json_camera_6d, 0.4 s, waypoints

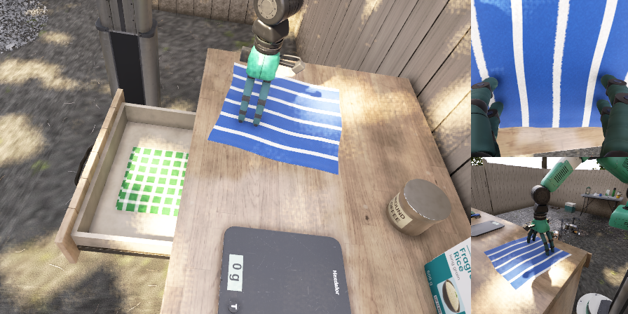R 47 -146 823, -14 60 79, -20 76 -62, 126, tips 18 -74 147, 18 74 147, -18 74 147, -18 -74 147. Camera 863, 14 -60 -78
{"arm": {"position": [0.047, -0.146, 0.823], "rotation": [0.970, 0.243, -0.013, -0.198, 0.760, -0.619], "gripper": 0.126, "thumb": [0.018, -0.074, 0.147], "index": [0.018, 0.074, 0.147], "middle": [-0.018, 0.074, 0.147], "ring": [-0.018, -0.074, 0.147]}}

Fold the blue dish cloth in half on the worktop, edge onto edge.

{"arm": {"position": [0.046, -0.144, 0.825], "rotation": [0.971, 0.240, -0.015, -0.198, 0.759, -0.620], "gripper": 0.126, "thumb": [0.018, -0.074, 0.147], "index": [0.018, 0.074, 0.147], "middle": [-0.018, 0.074, 0.147], "ring": [-0.018, -0.074, 0.147]}}
